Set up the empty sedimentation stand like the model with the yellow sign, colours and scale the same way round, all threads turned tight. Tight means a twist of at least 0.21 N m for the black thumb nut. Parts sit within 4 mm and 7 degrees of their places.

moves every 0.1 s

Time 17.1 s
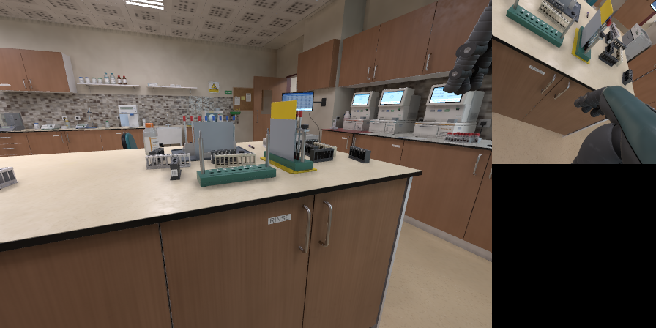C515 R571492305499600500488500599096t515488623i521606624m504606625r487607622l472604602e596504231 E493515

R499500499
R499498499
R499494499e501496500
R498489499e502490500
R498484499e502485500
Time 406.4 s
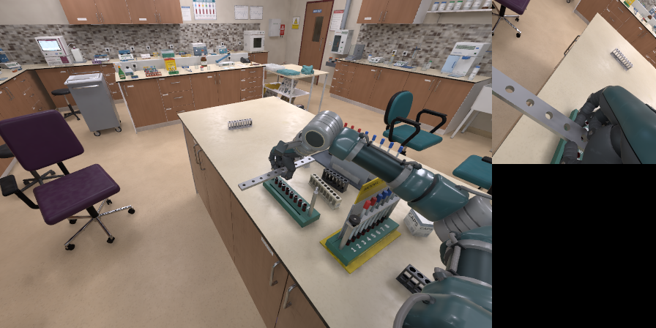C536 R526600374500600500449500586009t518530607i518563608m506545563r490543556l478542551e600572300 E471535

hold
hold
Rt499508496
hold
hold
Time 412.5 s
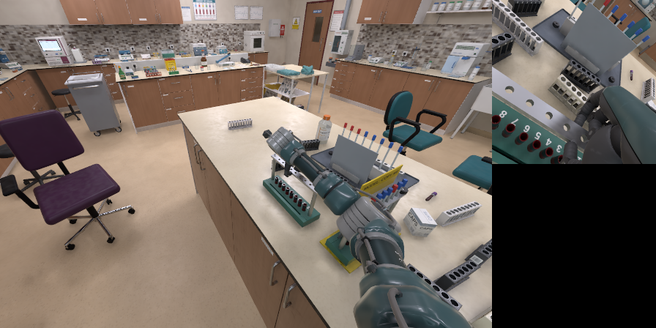C536 R547626407500600503586498551009t518529607i518563608m506545563r490543556l478542551e567593320 E471535

hold
hold
hold
Rt500504498i501495498
Rt500499500i500499500
R500497499i500501500
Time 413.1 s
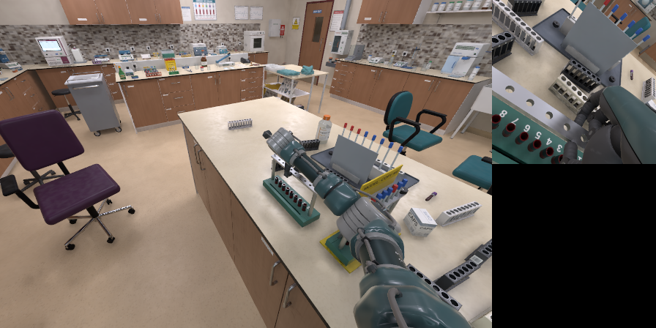C536 R547627407500600503586498551011t518529607i518564609m506545563r490543556l478542551e567593320 E471535

R500496499t500498500i500501500
R500493498t500498500i500502499
R499488496t500496500i500503499
R497483486t499491499i499510499m500499505r500498504l500500502
R494480474t499493499i499508500m500500506r500499504l501498505
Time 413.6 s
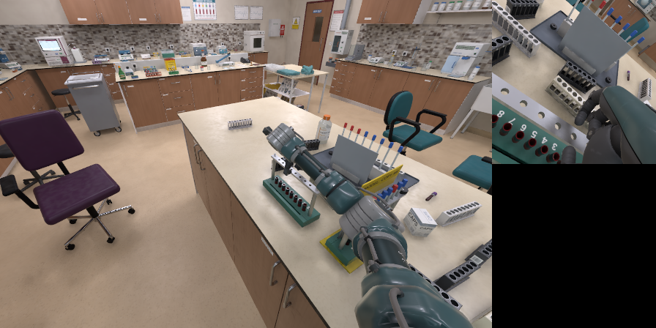C536 R547621403500600504586498551021t517521607i517570608m506544565r490542558l478542552e569592319 E471535

R491478462t499497499m500500506r500497504l501497505
R490476456m500500506r500499505l501498505e520495491
R488476455500500500500m500499505r500499505l500500503e527475494
R488477458m500499504l500500502e531454497
R491481462499500500500l500500502e528449497
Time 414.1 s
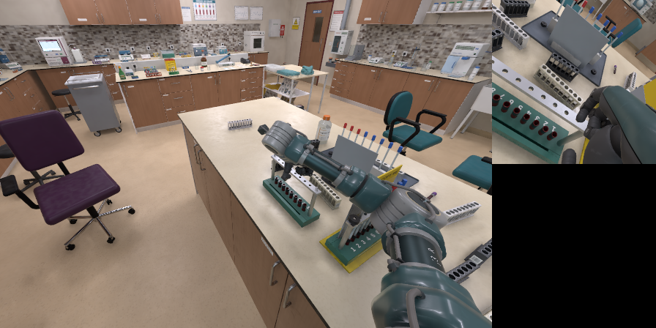C536 R541610382501600505586497551023t517520606i517573608m506543574r490540565l478540558e582582316 E471535

R494485467m500500501r500500501e520459496
R496491478r500500501e511474497
R498496490e503491499
Re500498500
hold
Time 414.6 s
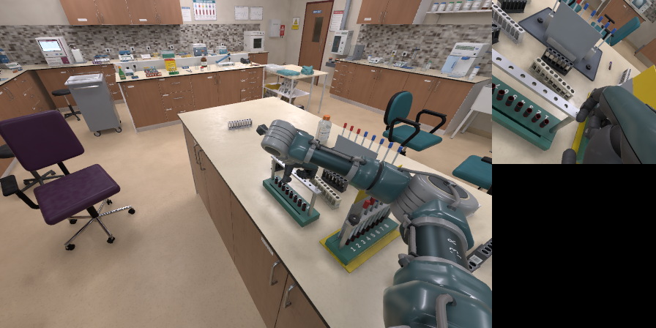C536 R540607375500600504586498551023t517520606i517573608m506543574r490540566l478539560e587571315 E471535

hold
hold
B497500501
B491501503
B483502506
B475503509
